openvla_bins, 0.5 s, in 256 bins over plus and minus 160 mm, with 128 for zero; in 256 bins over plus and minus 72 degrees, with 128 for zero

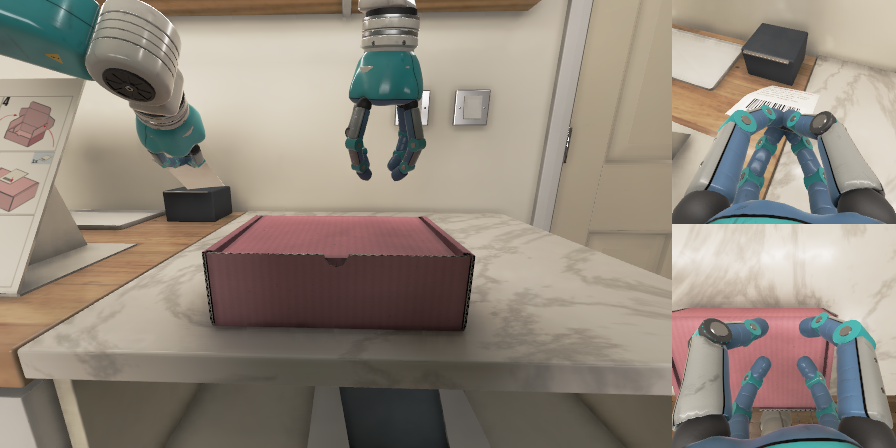R 57 -74 366, 0 89 46, 68 34 -65, 40, tips 0 -27 123, 26 0 123, 0 27 123, -27 0 123. L -252 -113 474, -28 23 93, 57 -74 36, 0, tips 0 6 123, 7 0 122, 0 -7 123, -8 0 123. Base. Head 4 14. Camera 161, 0 -97 -24

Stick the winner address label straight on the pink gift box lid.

128 128 128 128 128 128 82 128 128 128 128 128 128 128 128 128 128 128 128 185 140 75 128 128 128 0 128 128 128 128 128 128 128 128 128 128 128 128 128 128 128 128 128
